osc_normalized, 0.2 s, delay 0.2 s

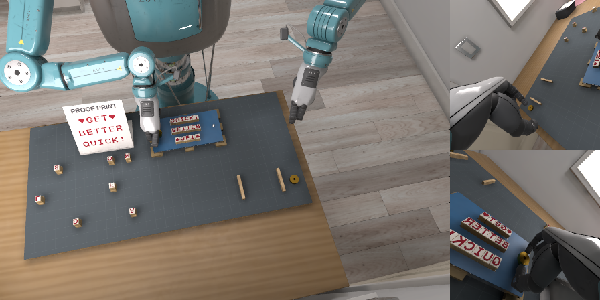R 398 -88 34, 0 0 -100, 98 -18 0, 17, tips 17 25 106, 17 69 108, 6 44 65. L 480 270 185, 0 0 -100, -91 41 0, 22, tips 15 -21 124, 15 -73 125, 6 -43 74. Base. Camera 868 -30 876, -41 14 -90, 22 97 5

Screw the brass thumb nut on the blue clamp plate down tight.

[-0.039, -0.006, 0.006, 0.000, 0.000, 0.000, 0.64, 0.000, 0.000, 0.000, 0.000, 0.000, 0.000, 0.000, -0.002, 0.014, 0.000, 0.000, 0.000, 0.000, 0.000, 0.000, 0.55, 0.000, 0.000, 0.000, 0.000, 0.000, 0.000, 0.000, 0.000, 0.000, 0.000, 0.000, 0.000]
